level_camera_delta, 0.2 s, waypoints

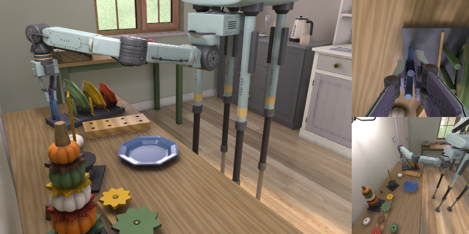R -498 376 1116, 1 100 0, 70 0 72, 9. Base. Camera 499, 0 38 92, 100 0 0

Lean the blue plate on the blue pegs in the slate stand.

R500495500500500500491 B500500500
